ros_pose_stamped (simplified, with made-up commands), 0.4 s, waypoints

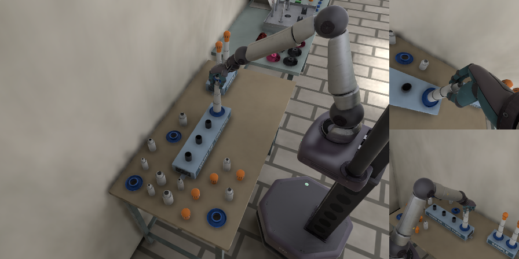R 620 65 999, 2 0 -100, 100 7 2, 19, tips 16 27 124, 24 61 126, 6 60 125, -10 43 56, -22 42 51. Base. Camera 15 886 1884, 44 -47 -77, -77 -64 -6
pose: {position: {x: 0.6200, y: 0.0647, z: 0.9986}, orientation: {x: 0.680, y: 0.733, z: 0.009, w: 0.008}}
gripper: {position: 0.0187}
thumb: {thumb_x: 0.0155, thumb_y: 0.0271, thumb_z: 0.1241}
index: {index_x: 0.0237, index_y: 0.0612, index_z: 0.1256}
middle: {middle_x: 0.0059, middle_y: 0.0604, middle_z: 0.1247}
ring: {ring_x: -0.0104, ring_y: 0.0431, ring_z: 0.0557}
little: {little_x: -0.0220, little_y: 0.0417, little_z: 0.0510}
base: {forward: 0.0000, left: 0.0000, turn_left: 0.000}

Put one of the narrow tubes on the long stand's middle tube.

pose: {position: {x: 0.6199, y: 0.0647, z: 1.0019}, orientation: {x: 0.680, y: 0.733, z: 0.008, w: 0.008}}
gripper: {position: 0.0196}
thumb: {thumb_x: 0.0152, thumb_y: 0.0247, thumb_z: 0.1242}
index: {index_x: 0.0236, index_y: 0.0632, index_z: 0.1256}
middle: {middle_x: 0.0059, middle_y: 0.0624, middle_z: 0.1247}
ring: {ring_x: -0.0106, ring_y: 0.0435, ring_z: 0.0555}
little: {little_x: -0.0213, little_y: 0.0409, little_z: 0.0511}
